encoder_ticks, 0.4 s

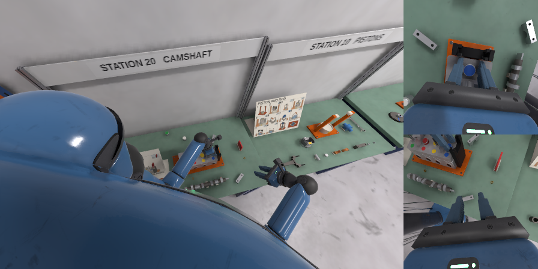R joints 13 -8 114 40 -98 106, 424 -149 207, 22 60 -77, 94 -34 0, 35. L joints -3 -5 100 16 -79 133, 457 133 106, 25 -28 -93, -76 -65 0, 35. Torso joints 845. Base. Camera 90 31 936, 46 24 -85, 46 -89 0
2195,1960,3347,2502,931,3253,35,2009,1987,3185,2229,1147,3565,35,845,0,0,2048

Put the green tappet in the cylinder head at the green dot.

2195,1960,3347,2502,931,3253,35,2010,1987,3203,2228,1131,3569,35,845,0,0,2048
